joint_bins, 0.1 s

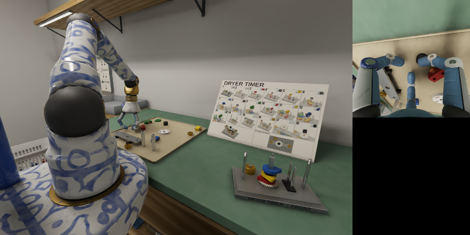R joints -59 46 -32 91 30 59 55, 436 298 13, -14 -3 -99, 76 -65 -8, 32, tips 0 -25 133, 21 12 133, -21 12 132. Torso joints 522. Base. Camera -95 -360 320, 79 54 -29, 57 -82 0

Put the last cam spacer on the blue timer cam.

128 128 128 128 128 129 128 59 128 128 128 128 128 128 128 128 128 128 128 128 128
